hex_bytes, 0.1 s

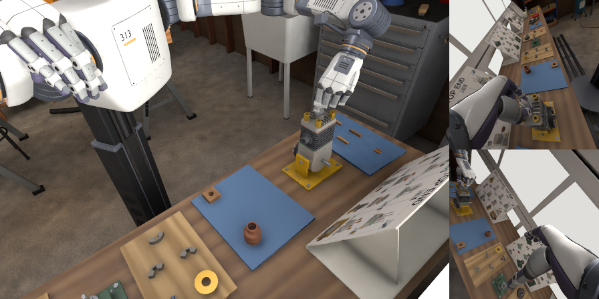R -241 173 364, 0 100 0, 91 0 -41, 96, tips 15 -12 123, 21 106 124, 4 106 125, -13 107 122, -28 104 102. L 199 437 624, -17 98 11, 55 0 84, 5, tips 18 -33 124, 16 -61 125, 7 -45 63, -10 -42 56, -22 -41 51. Base. Camera 668, -7 67 74, 99 10 0

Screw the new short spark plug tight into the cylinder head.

8008008008008008000008008008008008008008008008008008008008008008008027FC8037A87FB9CBFFF800800800800800800800800800800800800800800800800800800
